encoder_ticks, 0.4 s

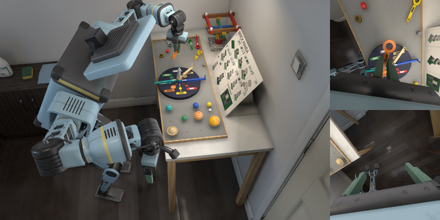R joints 12 124 32 102 123 -91 28, 445 -400 321, 0 0 -100, 0 -100 0, 110. L joints 104 83 -62 118 -86 102 113, 404 433 177, 0 1 -100, 98 -20 0, 11. Torso joints 356. Base. Camera 606 -919 1299, -13 62 -77, 98 18 -3
2183,3455,2410,3214,3445,1009,2363,110,3234,2993,1347,3393,1064,3206,3338,11,356,0,0,2048

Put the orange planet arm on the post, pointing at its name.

2185,3455,2410,3213,3446,1007,2363,110,3270,2826,1305,3470,1060,3220,3426,7,354,0,0,2048
